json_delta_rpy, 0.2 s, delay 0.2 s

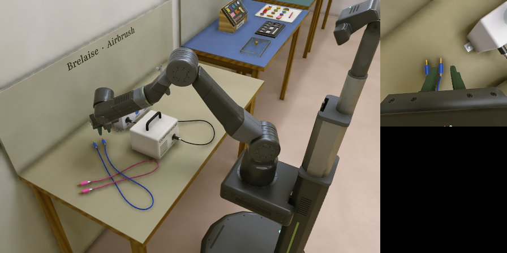R 711 183 71, 31 -14 -94, -48 -87 -3, 28. Base. Camera -162 957 998, 38 -67 -63, -87 -50 1

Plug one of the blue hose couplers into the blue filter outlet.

{"arm": {"position": {"x": 0.4, "y": 0.8, "z": -5.7}, "rotation": {"roll": 0.1, "pitch": 0.2, "yaw": -0.3}}}
